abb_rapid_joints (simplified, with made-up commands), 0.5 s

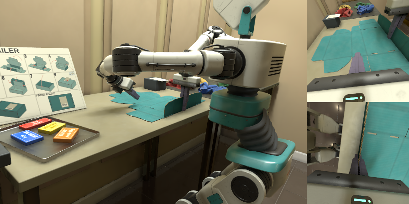R joints 112 6 -110 113 -76 66 6, 312 21 15, 1 0 -100, 100 8 1, 2. L joints 88 60 -101 88 -35 56 -81, 502 167 52, 5 -82 -58, -100 -7 1, 0. Torso joints 253. Base. Camera -286 968 334, 62 -74 -26, -75 -66 8
T_ROB_R: MoveAbsJ [112.3,6.2,-109.6,113.5,-75.5,66.5,5.6], v10, fine, tool0;
T_ROB_R: g_MoveTo 2.4;
T_ROB_L: MoveAbsJ [88.2,59.9,-101.2,88.4,-34.5,56.5,-81.1], v10, fine, tool0;
T_ROB_L: g_MoveTo 0.0;
Set_torso [252.6];
Set_base [0.0,0.0,0.0];

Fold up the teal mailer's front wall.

T_ROB_R: MoveAbsJ [113.7,9.5,-108.7,117.1,-75.6,63.7,14.6], v30, fine, tool0;
T_ROB_R: g_MoveTo 0.3;
T_ROB_L: MoveAbsJ [79.6,42.4,-96.8,53.5,-24.1,75.9,-100.3], v300, fine, tool0;
Set_torso [253.9];
Set_base [-0.1,-0.1,0.0];
